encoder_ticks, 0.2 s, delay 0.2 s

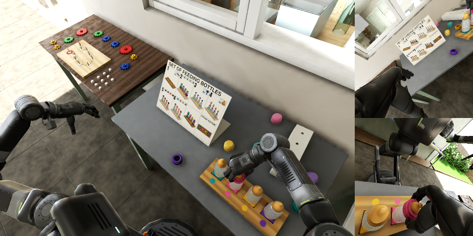R joints 98 48 -101 86 131 -85 -95, 434 -218 142, 0 -1 -100, -61 79 0, 45, tips 15 17 124, 24 76 125, 6 76 125, -10 40 63, -21 39 57. L joints 98 103 -68 118 104 -76 -2, 330 433 293, 0 -1 -100, -94 34 0, 96, tips 15 12 123, 21 -106 124, 4 -106 125, -13 -107 122, -28 -104 102. Torso joints 276. Base. Camera 97 -199 974, 49 33 -81, 45 -89 -10
3160,2597,897,3022,3535,1080,966,45,15,17,124,24,76,125,6,76,125,-10,40,63,-21,39,57,3159,3224,1274,3394,3231,1178,2023,96,15,12,123,21,-106,124,4,-106,125,-13,-107,122,-28,-104,102,276,0,0,2048

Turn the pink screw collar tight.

3229,2766,822,3250,3395,1449,1527,30,19,51,114,22,57,121,6,58,120,-10,40,59,-20,40,54,3159,3224,1274,3394,3231,1178,2023,96,15,12,123,21,-106,124,4,-106,125,-13,-107,122,-28,-104,102,276,0,0,2048
